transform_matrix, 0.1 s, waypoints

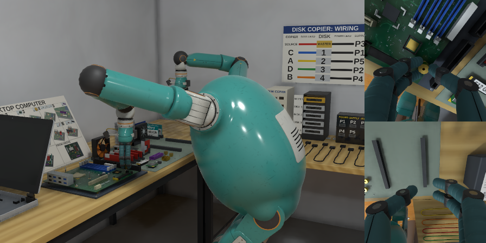R 382 -365 180, 0 0 -100, -9 -100 0, 24, tips 0 -21 146, 12 20 147, -12 20 147. L 381 171 42, 3 -1 -100, 41 -91 2, 7, tips 0 13 145, 12 -12 147, -12 -11 147. Base. Camera -416 1470 500, 39 -90 -19, -92 -40 -1
right matrix: 0.996 -0.086 -0.002 0.382 -0.086 -0.996 -0.005 -0.365 -0.002 0.005 -1.000 0.180; gripper: 0.024; thumb: 0.000 -0.021 0.146; index: 0.012 0.020 0.147; middle: -0.012 0.020 0.147
left matrix: 0.910 0.413 0.026 0.381 0.413 -0.911 -0.006 0.171 0.021 0.016 -1.000 0.042; gripper: 0.007; thumb: 0.000 0.013 0.145; index: 0.012 -0.012 0.147; middle: -0.012 -0.011 0.147
base: 0.000 0.000 0.000

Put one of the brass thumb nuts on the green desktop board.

right index: 0.012 0.019 0.147
left matrix: 0.910 0.413 0.026 0.380 0.413 -0.911 -0.006 0.171 0.021 0.016 -1.000 0.036; gripper: 0.000; thumb: 0.000 0.002 0.141; index: 0.012 -0.002 0.143; middle: -0.012 -0.001 0.143
